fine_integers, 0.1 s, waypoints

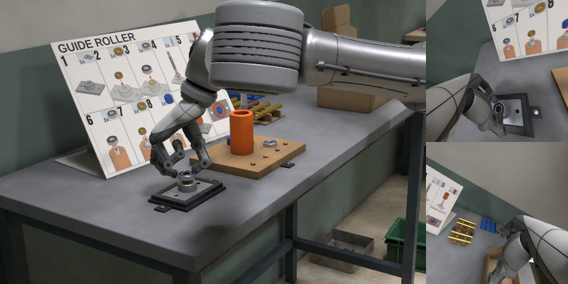R 609 -159 325, 0 0 -100, 98 -18 0, 104, tips 9 -10 133, 25 112 135, 7 113 135, -11 113 131. L 536 413 45, -16 -14 -98, -75 -63 21, 15, tips 16 -29 122, 18 -72 123, 7 -48 67, -11 -47 60. Camera -243 1112 446, 67 -67 -31, -71 -70 -4
60938,-15909,32542,-24123,-20099,-4,10370,876,-995,13308,2490,11223,13492,653,11267,13535,-1138,11307,13135,53607,41317,4456,26696,-12504,-1279,1481,1616,-2925,12232,1807,-7218,12334,711,-4834,6723,-1103,-4653,5991

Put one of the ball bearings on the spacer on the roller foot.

60900,-15946,32583,-24116,-20096,-14,10370,876,-993,13308,2491,11222,13493,655,11266,13535,-1140,11305,13136,53548,41293,5604,26700,-12440,-1329,1860,1565,-2572,12234,1756,-7573,12339,711,-4785,7019,-1102,-4554,6238
